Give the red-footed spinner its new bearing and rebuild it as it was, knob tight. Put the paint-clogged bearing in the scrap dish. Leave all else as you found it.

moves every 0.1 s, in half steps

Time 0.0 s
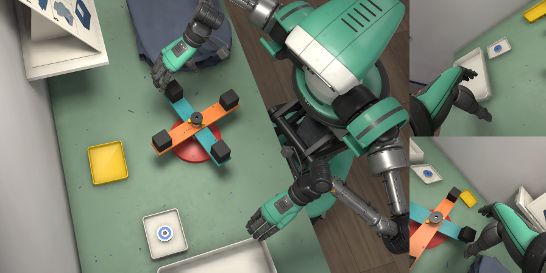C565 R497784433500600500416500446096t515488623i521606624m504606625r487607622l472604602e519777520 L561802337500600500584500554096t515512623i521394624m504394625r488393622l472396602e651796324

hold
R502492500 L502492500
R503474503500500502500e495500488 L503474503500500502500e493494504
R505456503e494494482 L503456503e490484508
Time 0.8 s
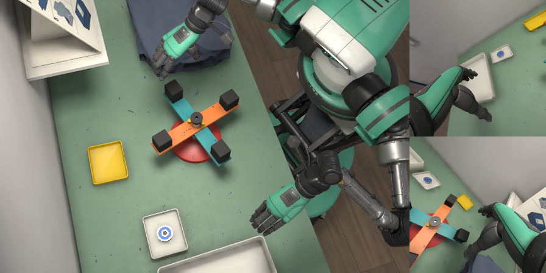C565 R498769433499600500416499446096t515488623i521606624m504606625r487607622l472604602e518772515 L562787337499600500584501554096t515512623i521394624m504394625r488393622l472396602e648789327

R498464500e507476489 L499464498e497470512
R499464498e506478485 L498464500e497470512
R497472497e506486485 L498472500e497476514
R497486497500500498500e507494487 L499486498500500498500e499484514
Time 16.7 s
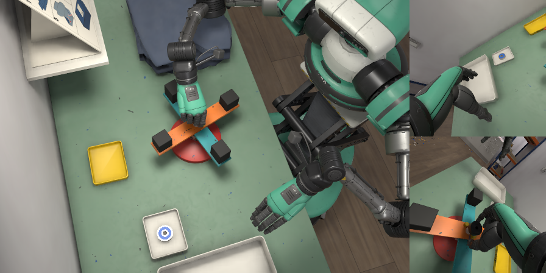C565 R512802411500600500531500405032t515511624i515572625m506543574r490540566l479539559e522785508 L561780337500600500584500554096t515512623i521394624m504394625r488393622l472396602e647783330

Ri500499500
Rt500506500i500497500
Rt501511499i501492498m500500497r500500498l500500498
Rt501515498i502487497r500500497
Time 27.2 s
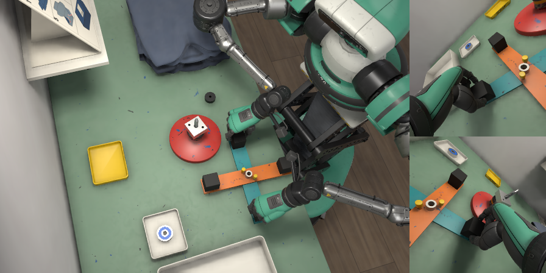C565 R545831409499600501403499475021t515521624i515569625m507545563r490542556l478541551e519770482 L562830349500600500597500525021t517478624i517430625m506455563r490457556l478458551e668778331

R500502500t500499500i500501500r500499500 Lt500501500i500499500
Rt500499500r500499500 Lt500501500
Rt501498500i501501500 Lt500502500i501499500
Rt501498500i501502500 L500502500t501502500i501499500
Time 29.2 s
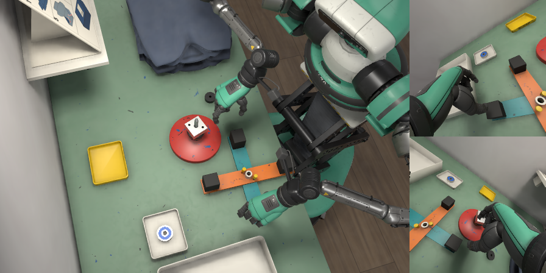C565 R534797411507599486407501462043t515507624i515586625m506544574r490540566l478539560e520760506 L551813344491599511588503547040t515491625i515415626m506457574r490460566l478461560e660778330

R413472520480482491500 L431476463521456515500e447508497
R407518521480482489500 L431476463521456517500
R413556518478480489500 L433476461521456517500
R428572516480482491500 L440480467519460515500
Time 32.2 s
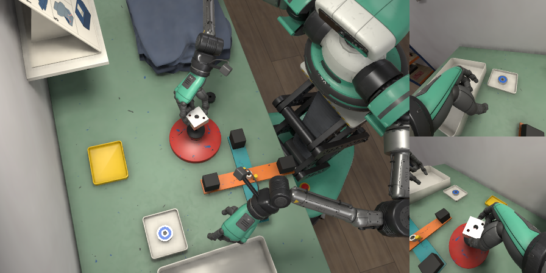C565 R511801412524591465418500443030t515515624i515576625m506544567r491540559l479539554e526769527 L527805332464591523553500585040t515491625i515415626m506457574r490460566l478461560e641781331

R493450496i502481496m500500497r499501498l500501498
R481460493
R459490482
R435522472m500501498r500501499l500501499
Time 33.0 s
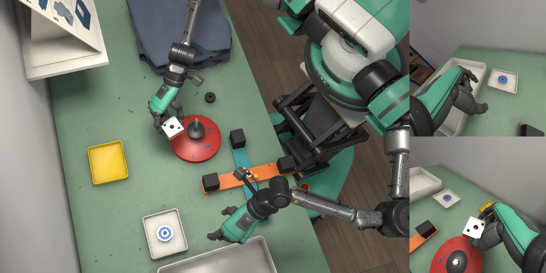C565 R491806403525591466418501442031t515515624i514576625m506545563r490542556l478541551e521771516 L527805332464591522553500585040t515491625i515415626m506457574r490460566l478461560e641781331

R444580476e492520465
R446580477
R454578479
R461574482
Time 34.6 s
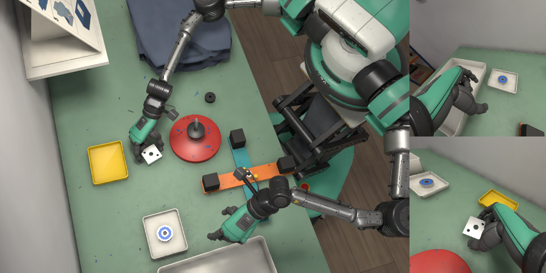C565 R476839396524591466418500443042t514508625i514584626m506544565r490542557l478540552e520783503 L527805332464591523553500585040t515491625i515415626m506457574r490460566l478461560e641781331

R496466509i501503500m500499507r500498507
R499440520t501499500i501502500m500500505e498470524
R524426530t500499500m500500504r500499504l500500502
R551424537i500501500
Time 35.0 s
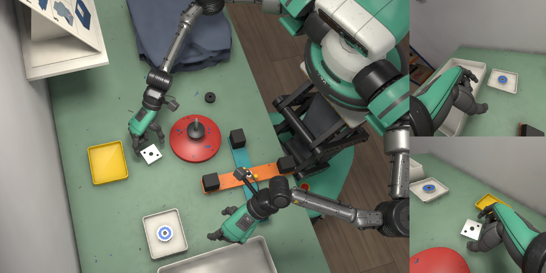C565 R477829400524591465418500443046t515505625i515589626m506543573r490540564l479539557e521778508 L527805332464591523553500585040t515491625i515415626m506457574r490460566l478461560e641781331

R572436544m500500501r500500502l500500502
R583448547l500500502
R593464551500498498500
R591474549
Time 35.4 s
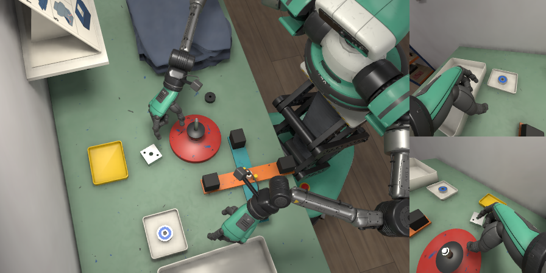C565 R494817410523591465418499443046t515505625i515589626m506543574r490540566l478539559e525774523 L527805332464591523553500585040t515491625i515415626m506457574r490460566l478461560e641781331

R575482541e523484551
R555490530
R533494518
R517498508
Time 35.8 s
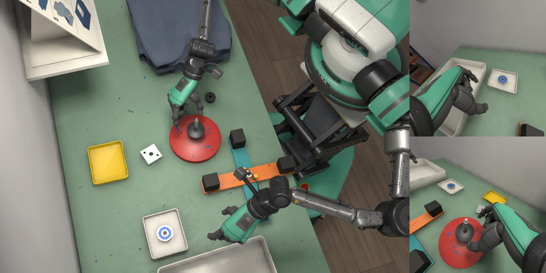C565 R506814416524591465418500443046t515505625i515589626m506543574r490540566l478539559e529772532 L527805332464591523553500585040t515491625i515415626m506457574r490460566l478461560e641781331

hold
R502500500
hold
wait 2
R512516486
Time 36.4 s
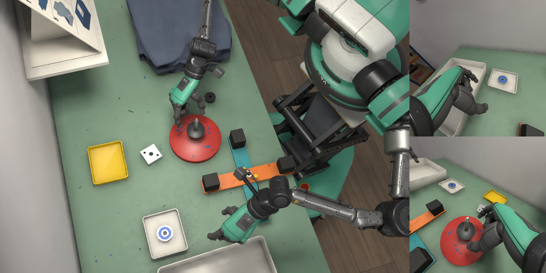C565 R507814417524591466418500442046t515505625i515589626m506543574r490540566l478539559e529772532 L527805332464591523553500585040t515491625i515415626m506457574r490460566l478461560e641781331

R521532474
R520542476
R512538486t500502500i500498500
R506526493t500507500i500493500
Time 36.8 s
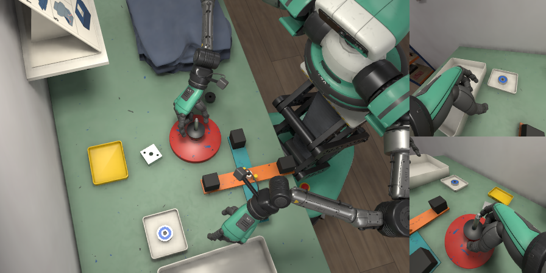C565 R511822412525591466418500442046t515505625i515588626m506543574r490540566l478539559e527775528 L527805332464591523553500585040t515491625i515415626m506457574r490460566l478461560e641781331

R503512497t500511500i500489500
Rt500510500i500489500
R500500500t500504500
Ri501495500r500500499
Rt501510499i501490499m500500497r500500497l501500498
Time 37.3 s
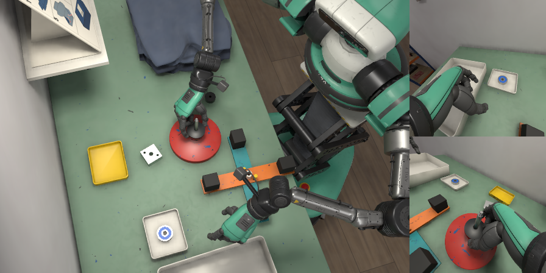C565 R511824412524591466418500442036t515511625i515580626m506543574r490540566l478539559e527775528 L527805332464591523553500585040t515491625i515415626m506457574r490460566l478461560e641781331

R500496500t501516498i501485498
R500470500t501515498m500500497r500500497l501501497
R502438500t501517497i502483497m500500497r500500497
R502418500t501517498i502482497m500500497l500500498
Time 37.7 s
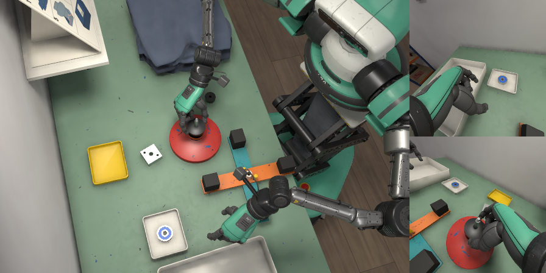C565 R511816412524591466418500442034t515513624i515579625m506543569r490540562l479540556e527774528 L527805332464591523553500585040t515491625i515415626m506457574r490460566l478461560e641781331

R502414500m500500497r500500497l500500498e497468497
R502420500m500500497l500500498
R500432500m500500497r500500497l500501498
R494442499
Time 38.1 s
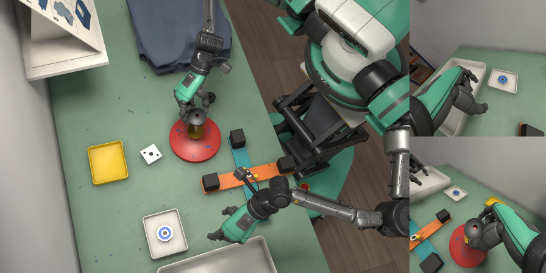C565 R511800412524591466418500442034t515512624i515579625m506543566r491540559l479541553e526768528 L527805332464591523553500585040t515491625i515415626m506457574r490460566l478461560e641781331

R483456496i502484498m500501497r500501498l500501498
R453490491
R425528488
R413554485m500501499r499501499l500501499
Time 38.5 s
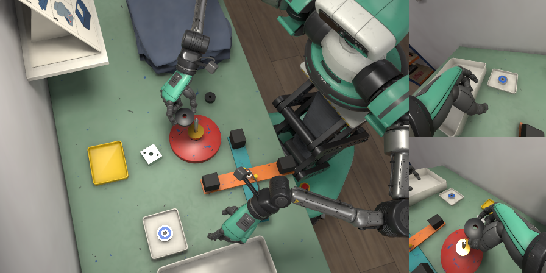C565 R499800410525591466418501442034t515513624i515579625m506544563r491541557l478541552e525768524 L528805332464591522553500585040t515491625i515415626m506457574r490460566l478461560e641781331

R413564485
R417572486e491520471
R423576487r500502499e491520469
R427580488e490526465
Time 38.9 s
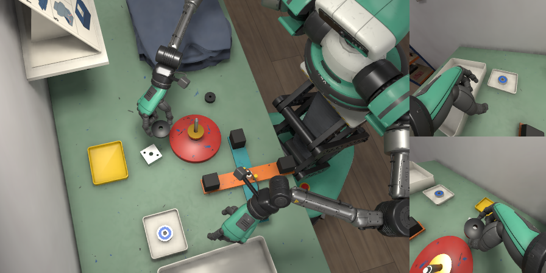C565 R482815407525591466419501442035t515513624i515579626m506545563r490543556l478542551e522773518 L527805332464591522553500585040t515491625i515415626m506457574r490460566l478461560e641781331

R429582489e491530461
R443568490
R458546494
R476528498
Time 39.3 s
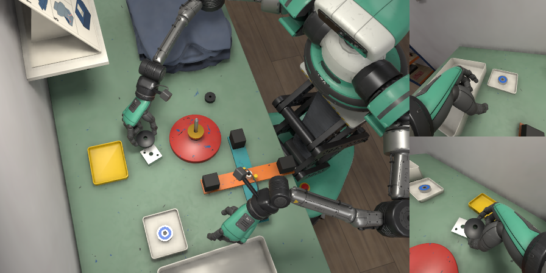C565 R471828405525591466418501442035t515513624i515579626m506545563r490543556l478542551e521778510 L527805332464591522553500585040t515491625i515415626m506457574r490460566l478461560e641781331

R488514499
R496506499
hold
hold
R500498500
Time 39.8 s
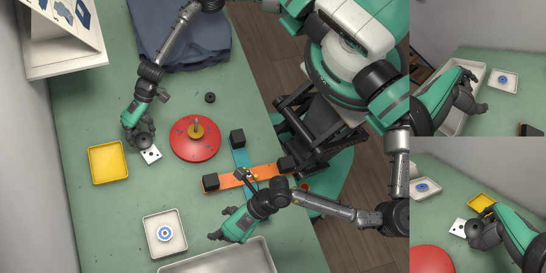C565 R470830405524591466418500442035t515513624i515579626m506545563r490543556l478542551e521779509 L527805332464591523553500585040t515491625i515415626m506457574r490460566l478461560e641781331

hold
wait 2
R512504482
R525508465
R528514460
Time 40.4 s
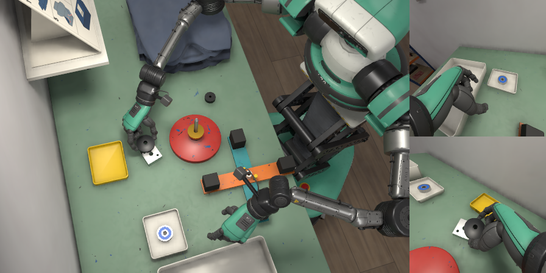C565 R472831401524591466418500442035t515513624i515579626m506545563r490543556l478542551e520780507 L527805332464591522553500585040t515491625i515415626m506457574r490460566l478461560e641781331

R523516466
R515518479
R506520493t501513499i501487499
R502516499t500504500i500496500
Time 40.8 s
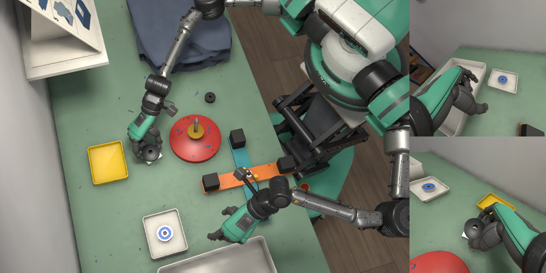C565 R475834396524591466418500442035t515513624i515580626m506545563r490543556l478542551e520782503 L527805332464591523553500585040t515491625i515415626m506457574r490460566l478461560e641781331

Rt500499500i500501500
R500500500t500499500i500501500
Rt500498500i500502500
Rt500498500i500502500
Rt500495500i500505500m500499502r500499501l500499501
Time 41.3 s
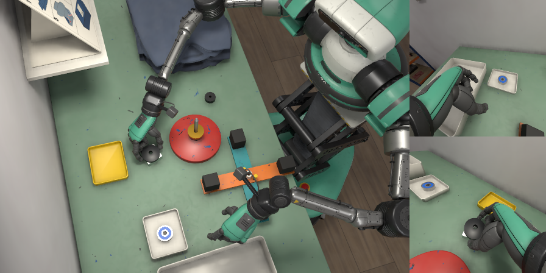C565 R475836396524591466418500442040t514509625i515583626m506545563r490543556l478542551e520782503 L527805332464591523553500585040t515491625i515415626m506457574r490460566l478461560e641781331

Rt500493500i500507500m500499505r500499502l500500503
R499490504t500495500m500500506r500498506l500499504
R497466512t501498500m500500506r500499504l501498506e497480512
R504444519t501503500i501498500m500499507r500498508l501497506
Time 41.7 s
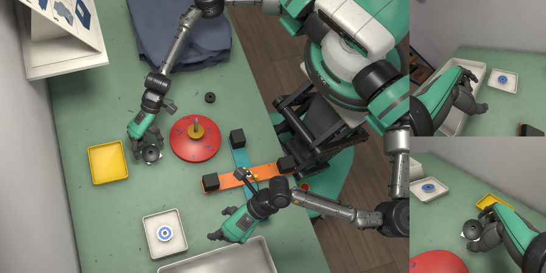C565 R475831398524591466418500442048t515504625i515589626m506544570r490541561l478540556e520780505 L527805332464591523553500585040t515491625i515415626m506457574r490460566l478461560e641781331

R531442532r500499505
R561450544t500499500i500501500
R579458548t499500500i500501500r500500501
R587466548t500506500i500494500m500500499r500500499l500501499
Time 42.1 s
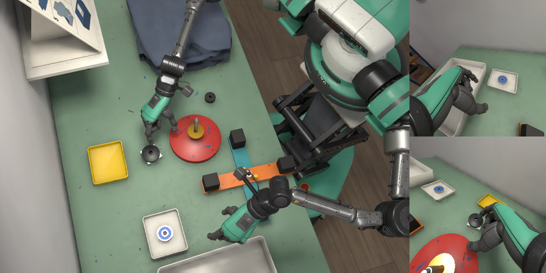C565 R488821407524591465418499443045t515506625i515588626m506543574r490540566l479539559e522776517 L527805332464591523553500585040t515491625i515415626m506457574r490460566l478461560e641781330

R591474549t501514500i501486500m500500497r500500497l501500497
R587482548t500501500i500500499m500500501r500500501l500500501e526482562
R569488537i500505500l500500501
R549492526i499507500m500500502r500500502
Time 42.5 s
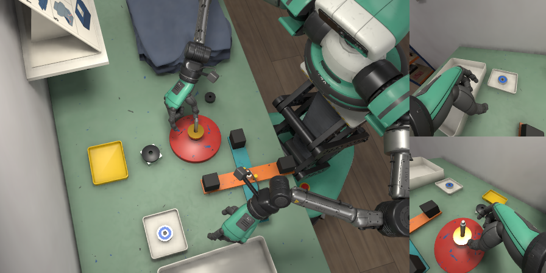C565 R504817416524591465418499443040t515509625i515585626m506543574r490540566l479539559e528773530 L528805332464591523553500585040t515491625i515415626m506457574r490460566l478461560e641781331

R529496515
R515498508
hold
hold
hold
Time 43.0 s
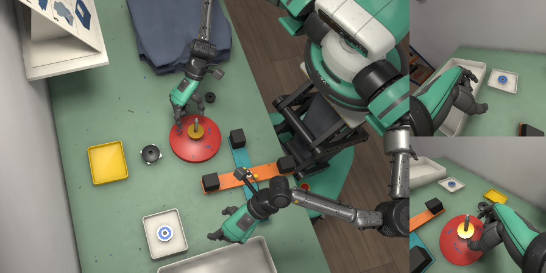C565 R507817417524591466418500442042t515508625i515586626m506543574r490540566l478539559e529772533 L527805332464591523553500585040t515491625i515415626m506457574r490460566l478461560e641781331

hold
hold
R512514486
R519530472
R519540474
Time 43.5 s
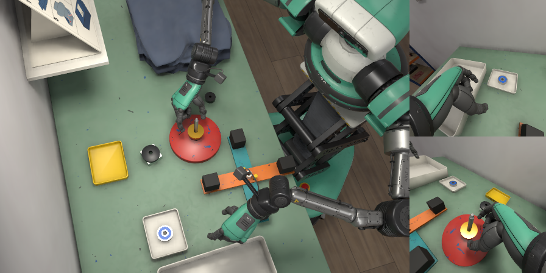C565 R509820414525591466418500442042t515508625i515586626m506543574r490540566l478539559e528774530 L527805332464591522553500585040t515491625i515415626m506457574r490460566l478461560e641781331

R510538484t500502500i500499500
R506526493498500501500t500507500i500493500
R503512497t500511500i500489500
R502504499t500510500i500489500
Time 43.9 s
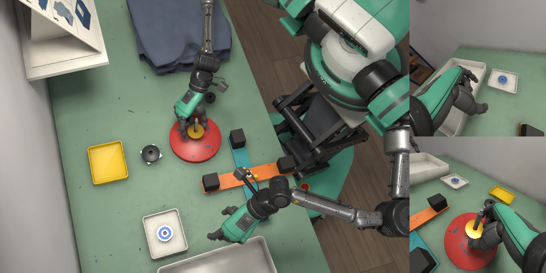C565 R511826412524591465418499442033t515513625i515580626m506543574r490540566l478539559e527776528 L527805332464591523553500585040t515491625i515415626m506457574r490460566l478461560e641781331

Rt500497500i500488500
Rt501502499i501495499m500500499
Rt501510498i502490498m500500497r500500497l500500498
R502496500t501518497i502487497m500500497l501500497
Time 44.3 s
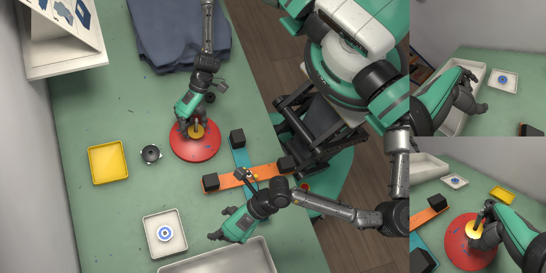C565 R511826412524591465418499442031t515513624i515576625m506543573r490540565l478539559e527776528 L527805332464591523553500585040t515491625i515415626m506457574r490460566l478461560e641781331

R501468502m500500497r500500497
R502438500t501518498i501484497m500500497r500500497l501501497
R502416500i502483497m500500497r500500497
R502410500t502516498m500500497r500500497l500500498e498468501
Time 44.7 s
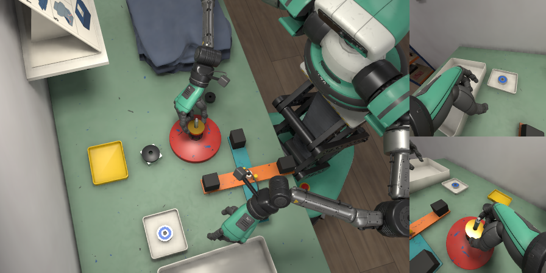C565 R511815412524590465418499442029t514516624i515576625m506543569r490540561l479540555e527773529 L527805332464591523553500585040t515491625i515415626m506457574r490460566l478461560e641781331

R502414500m500500497r500500497l500500498
R500424500
R500432500t503516498m500500497r500501498l500501498
R492446500
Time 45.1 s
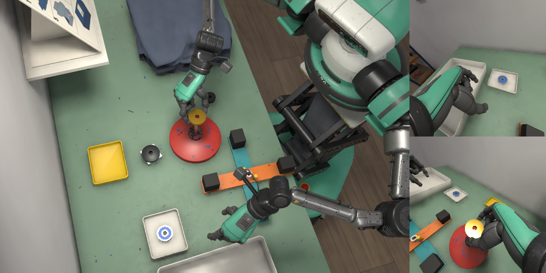C565 R511799412524590465418499442029t514516624i515576625m506543566r491540558l479540553e526768528 L527805332464591523553500585040t515491625i515415626m506457574r490460566l478461560e641781331

R465480493
R433514488m500501498r499501499l500501499
R415540486
R411556485e490514475
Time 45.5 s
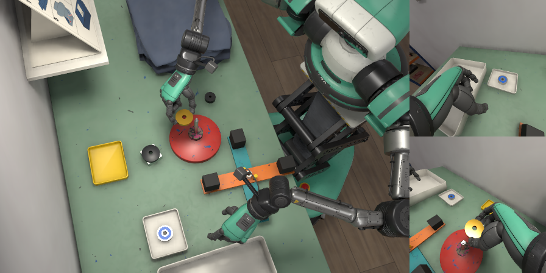C565 R499800410524590465419500442030t515515625i515576625m506544563r490541557l478541552e524769524 L527805332464591522553500585040t515491625i515415626m506457574r490460566l478461560e641781331

R413566485m500501499r500501499
R415568486
R419574487
R423574487
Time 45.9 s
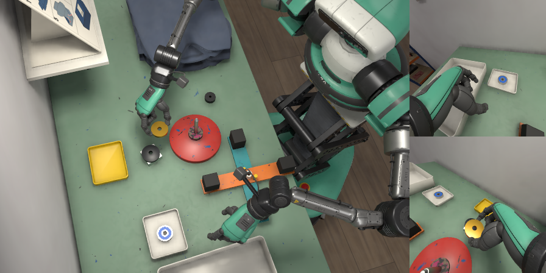C565 R480815407525590465419500442030t515515625i515576625m506545562r490542556l478542551e522774516 L527805332464591522553500585040t515491625i515415626m506457574r490460566l478461560e641781331

R439562489
R457542492
R474524496
R486512499
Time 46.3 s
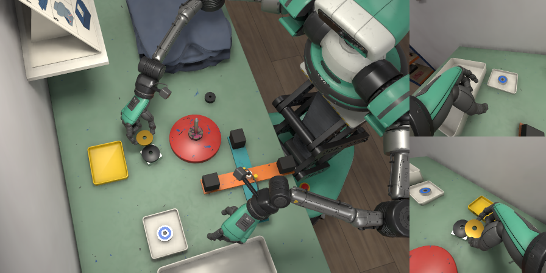C565 R470825405524590465419500442030t515515625i515576625m506545562r490542556l478542551e521778510 L527805332464591523553500585040t515491625i515415626m506457574r490460566l478461560e641781331

R494504501
hold
hold
hold
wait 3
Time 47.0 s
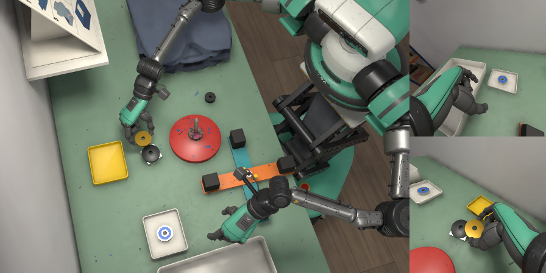C565 R469826405524591465418499442030t515515625i515576625m506545562r490542556l478542551e521779509 L527805332464591523553500585040t515491625i515415626m506457574r490460566l478461560e641781331

R502496500
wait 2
R500498500
hold
R503498497
R512502482
